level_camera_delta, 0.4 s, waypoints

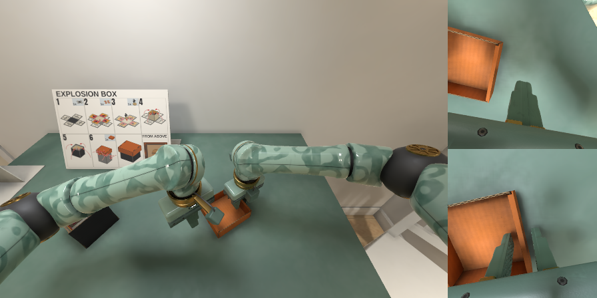R 54 501 312, -4 100 6, 82 0 57, 26. L -79 440 217, 1 100 0, -81 1 -59, 0. Base. Camera 1326, 0 66 75, 100 0 0

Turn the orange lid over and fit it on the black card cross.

R499500502494500496500 L486499489499500501500 B500500500
